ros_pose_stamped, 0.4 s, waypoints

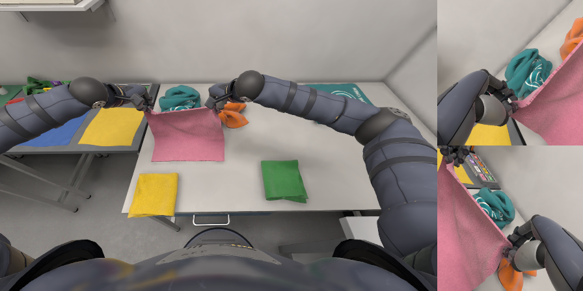R 569 8 1008, 14 9 -99, 83 53 17, 0, tips 18 47 121, 20 59 126, 5 51 123, -12 50 122, -28 52 109. L 568 264 1008, 16 -3 -99, -97 20 -17, 0, tips 18 -45 122, 22 -60 126, 4 -53 124, -12 -50 122, -28 -52 109. Base. Head 0 56. Camera 121 0 1428, 56 0 -83, 0 -100 0
right_pose: {position: {x: 0.5687, y: 0.0079, z: 1.0084}, orientation: {x: 0.481, y: 0.873, z: 0.073, w: 0.039}}
right_gripper: {position: 0.0000}
right_thumb: {thumb_x: 0.0183, thumb_y: 0.0474, thumb_z: 0.1207}
right_index: {index_x: 0.0205, index_y: 0.0593, index_z: 0.1261}
right_middle: {middle_x: 0.0045, middle_y: 0.0514, middle_z: 0.1231}
right_ring: {ring_x: -0.0122, ring_y: 0.0499, ring_z: 0.1219}
right_little: {little_x: -0.0278, little_y: 0.0523, little_z: 0.1095}
left_pose: {position: {x: 0.5682, y: 0.2639, z: 1.0082}, orientation: {x: -0.630, y: 0.772, z: -0.065, w: 0.053}}
left_gripper: {position: 0.0000}
left_thumb: {thumb_x: 0.0181, thumb_y: -0.0454, thumb_z: 0.1219}
left_index: {index_x: 0.0220, index_y: -0.0601, index_z: 0.1265}
left_middle: {middle_x: 0.0042, middle_y: -0.0532, middle_z: 0.1241}
left_ring: {ring_x: -0.0124, ring_y: -0.0498, ring_z: 0.1218}
left_little: {little_x: -0.0280, little_y: -0.0519, little_z: 0.1090}
base: {forward: 0.0000, left: 0.0000, turn_left: 0.000}
head: {pan: -0.001, tilt: 0.976}

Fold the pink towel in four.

right_pose: {position: {x: 0.6020, y: 0.0084, z: 0.9785}, orientation: {x: 0.481, y: 0.872, z: 0.075, w: 0.040}}
right_thumb: {thumb_x: 0.0209, thumb_y: 0.0783, thumb_z: 0.1007}
right_index: {index_x: 0.0197, index_y: 0.0315, index_z: 0.1131}
right_middle: {middle_x: 0.0048, middle_y: 0.0442, middle_z: 0.1194}
right_ring: {ring_x: -0.0122, ring_y: 0.0498, ring_z: 0.1219}
right_little: {little_x: -0.0276, little_y: 0.0526, little_z: 0.1095}
left_pose: {position: {x: 0.6013, y: 0.2640, z: 0.9789}, orientation: {x: -0.630, y: 0.772, z: -0.066, w: 0.054}}
left_thumb: {thumb_x: 0.0213, thumb_y: -0.0789, thumb_z: 0.1007}
left_index: {index_x: 0.0191, index_y: -0.0323, index_z: 0.1135}
left_middle: {middle_x: 0.0049, middle_y: -0.0430, middle_z: 0.1188}
left_little: {little_x: -0.0279, little_y: -0.0525, little_z: 0.1090}
